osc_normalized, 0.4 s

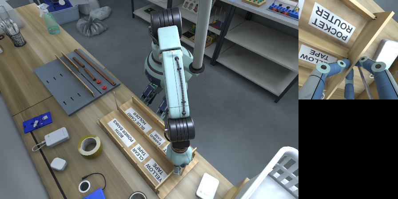R 355 510 87, -1 13 -99, -1 99 13, 9, tips 0 -5 145, 12 11 147, -13 11 147. Base. Camera 604 620 810, -41 -47 -78, -75 66 0

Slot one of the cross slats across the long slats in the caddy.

[0.000, -0.002, -0.018, 0.000, 0.000, 0.000, 1.00, 0.000, -0.091, 0.047, 0.034, 0.002, 0.007, -0.020, 0.004, 0.017, 0.000, 0.000, 0.000]
